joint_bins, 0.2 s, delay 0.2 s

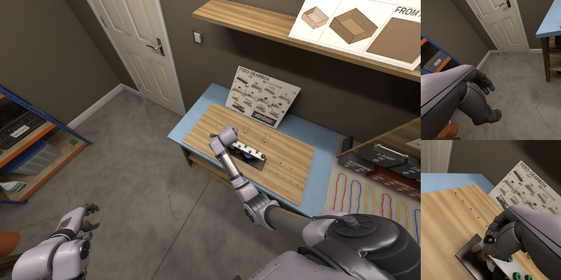R joints 12 -3 87 -29 -73 47, 534 -317 123, 1 1 -100, 71 -70 0, 17, tips 13 30 124, 22 61 125, 5 64 125, -12 42 56, -28 40 51. L joints -9 36 122 26 -72 19, 441 390 207, 0 0 -100, -100 0 0, 44, tips 15 -18 124, 23 -76 126, 5 -76 125, -13 -76 122, -34 -77 109. Torso joints 797. Base. Head -29 62. Camera 216 -31 871, 41 -23 -88, -49 -87 0

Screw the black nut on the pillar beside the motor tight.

138 125 111 117 110 165 5 129 131 126 128 127 128 128 127 128 128 128 128 128 128 128 128 128 128 128 128 128 117 128 128 128 128 128 128 128 128 128 128 128 128 128 128 128 128 128 128 128 128 128
